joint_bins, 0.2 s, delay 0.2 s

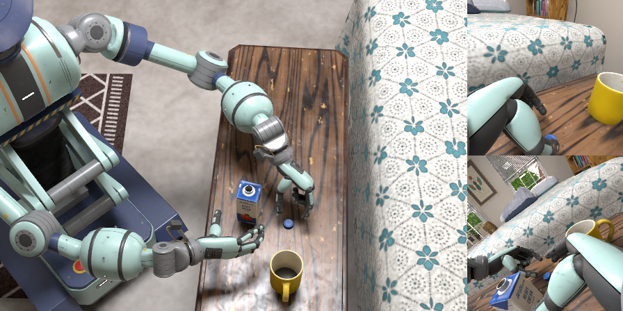R joints 61 -5 -51 47 -82 43 -164, 637 219 612, -38 85 -37, 91 41 -1, 96, tips 15 -10 124, 21 103 125, 4 105 125, -12 105 122. L joints 39 45 -25 86 46 -58 57, 686 358 558, 29 -49 -82, -87 -50 -1, 29, tips 15 -16 124, 15 -77 125, 6 -44 75, -10 -40 66. Torso joints 26. Camera 1262 -310 2126, -43 36 -83, 66 75 -2

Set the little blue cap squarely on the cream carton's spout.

128 128 128 128 128 128 128 255 128 128 128 128 128 128 128 128 128 128 128 128 126 128 128 128 127 129 129 59 128 128 128 128 128 128 128 129 129 128 129 127 128
